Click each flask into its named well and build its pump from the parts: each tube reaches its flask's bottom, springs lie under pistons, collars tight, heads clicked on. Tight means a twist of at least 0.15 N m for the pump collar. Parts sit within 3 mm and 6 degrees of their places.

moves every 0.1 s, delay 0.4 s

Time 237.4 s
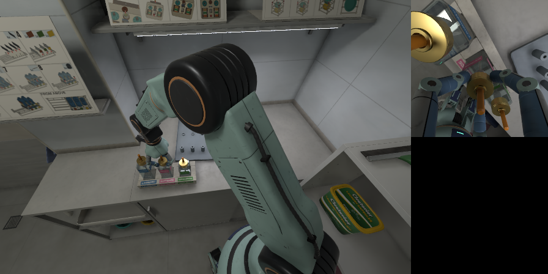C549 R449650343500600500583500555034t500476646i522512647m478514646e499531299

Rt500531482i463479472m536477473
Rt500532481i462479470m537476471
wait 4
R500498500
hold
hold
hold
R500501500
R500503500
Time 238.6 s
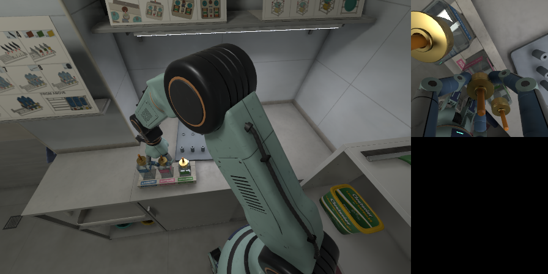C549 R449649343500600500583500556032t500477646i521512646m479514646e499531299

R500505500
R500506500
R500508500
R500510501
R499501501
R499500502
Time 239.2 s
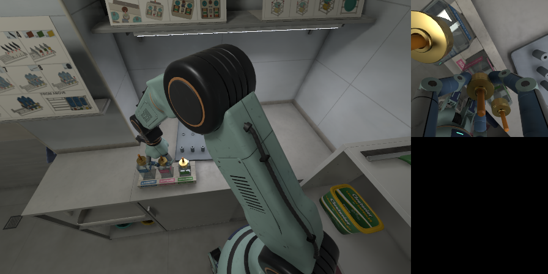C549 R449650343500600500583500556032t500478646i521512646m479514645e498532300

hold
hold
hold
hold
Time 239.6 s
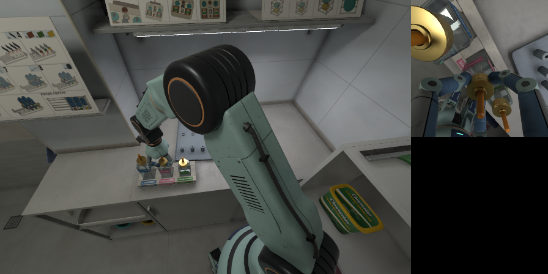C549 R449650343500600500583500556032t500478646i521512645m479514646e499532300

R500501501t500526486i468482479m532480479
R500500500t500510496i487492494m513492494
Rt500499500i501500500m499500500
Rt500497500i502501500m498501500
Rt500496500i503502500m496502500
Rt500494500i504503500m495502500
